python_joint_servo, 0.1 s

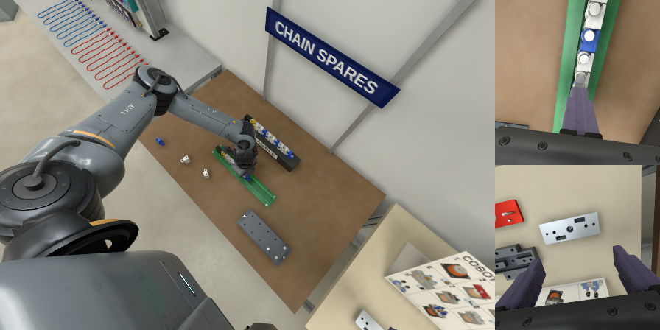R joints -59 123 1 107 -26 2 127, 340 -485 186, 0 0 -100, 0 100 0, 94. L joints 61 44 -107 91 -53 -20 44, 392 266 68, 0 0 -100, 100 2 0, 0. Torso joints 674. Base. Head 47 69. Camera 198 41 921, 25 27 -93, 73 -68 0
right.servo_j([-1.028, 2.154, 0.010, 1.862, -0.455, 0.027, 2.217])
right.gripper.move(0.094)
left.servo_j([1.068, 0.769, -1.862, 1.581, -0.920, -0.356, 0.764])
left.gripper.move(0.000)
torso.move(0.674)
base.move(0.000, 0.000, 0.000)
head.move(0.818, 1.199)

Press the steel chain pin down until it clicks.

right.servo_j([-1.024, 2.154, 0.008, 1.865, -0.457, 0.028, 2.218])
left.servo_j([1.072, 0.777, -1.859, 1.593, -0.927, -0.359, 0.767])
left.gripper.move(0.038)
